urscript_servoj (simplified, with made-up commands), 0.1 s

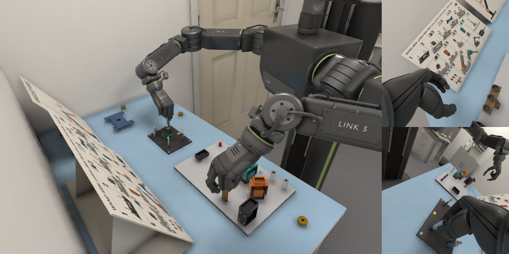R joints 91 39 -100 82 128 -71 -80, 514 -127 57, 1 -1 -100, -38 93 -1, 3, tips 13 28 105, 13 49 105, 6 37 54, -8 35 49, -18 34 44. L joints 130 82 -123 123 73 -65 44, 473 338 152, 0 1 -100, -100 1 0, 33, tips 13 -16 104, 20 -62 105, 6 -62 106, -8 -34 55, -18 -33 50. Torso joints 571. Base. Camera 634 656 557, -21 -79 -57, -96 29 -4
right: servoj([1.5863, 0.6866, -1.7432, 1.4231, 2.2391, -1.2344, -1.3899])
right: rq_move(246)
right: set_thumb([0.013, 0.028, 0.105])
right: set_index([0.013, 0.049, 0.105])
right: set_middle([0.006, 0.037, 0.054])
right: set_ring([-0.008, 0.035, 0.049])
right: set_little([-0.018, 0.034, 0.044])
left: servoj([2.2663, 1.4331, -2.1446, 2.1415, 1.2724, -1.1325, 0.7664])
left: rq_move(152)
left: set_thumb([0.013, -0.016, 0.104])
left: set_index([0.020, -0.062, 0.105])
left: set_middle([0.006, -0.062, 0.106])
left: set_ring([-0.008, -0.034, 0.055])
left: set_little([-0.018, -0.033, 0.050])
set_torso([0.571])
set_base([0.000, 0.000, 0.0000])

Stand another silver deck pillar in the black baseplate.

right: servoj([1.5412, 0.6782, -1.7521, 1.4093, 2.2205, -1.1994, -1.4172])
right: rq_move(254)
right: set_thumb([0.014, 0.036, 0.102])
right: set_index([0.014, 0.042, 0.103])
right: set_middle([0.006, 0.037, 0.055])
right: set_ring([-0.008, 0.035, 0.048])
right: set_little([-0.017, 0.034, 0.044])
left: servoj([2.2687, 1.4327, -2.1427, 2.1411, 1.2754, -1.1353, 0.7649])
left: set_index([0.019, -0.062, 0.106])
left: set_ring([-0.008, -0.034, 0.056])
left: set_little([-0.018, -0.033, 0.049])
set_base([0.000, 0.000, -0.0004])
